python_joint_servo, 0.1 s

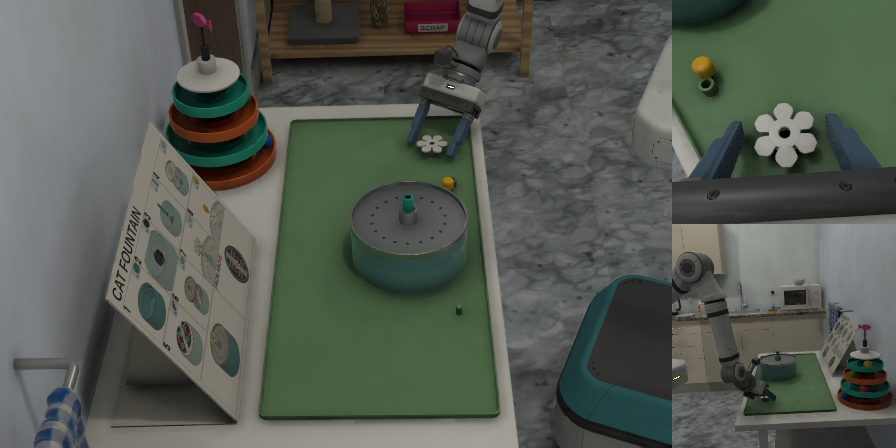R joints -9 51 120 101 45 13, 518 227 26, 14 72 -68, 98 -19 0, 74. Torso joints 545. Camera -81 1809 1241, 35 -69 -64, -91 -42 -5
arm.servo_j([-0.155, 0.891, 2.087, 1.759, 0.778, 0.221])
arm.gripper.move(0.074)
torso.move(0.545)

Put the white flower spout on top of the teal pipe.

arm.servo_j([-0.155, 0.889, 2.087, 1.757, 0.778, 0.223])
arm.gripper.move(0.034)
